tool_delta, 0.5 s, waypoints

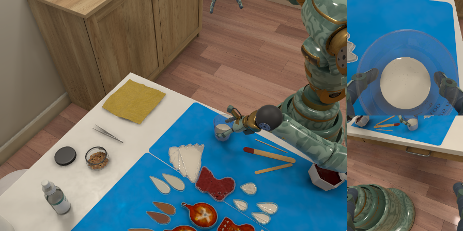R 151 570 941, 5 61 -79, -98 20 9, 83, tips 0 -50 96, 0 49 97. L 118 745 574, -58 72 39, 56 0 83, 48, tips 0 31 96, 0 -28 97. Camera 785, -3 76 64, 100 4 0

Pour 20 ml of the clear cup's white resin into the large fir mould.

R500500500 L503499496500500500485t500491499i500513498
